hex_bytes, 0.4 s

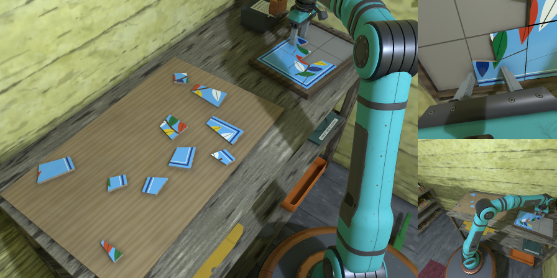R 331 817 1192, 0 100 0, -67 0 -74, 58. Camera 856, 0 76 65, 100 0 0

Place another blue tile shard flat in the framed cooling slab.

7F97FC73C800800800782
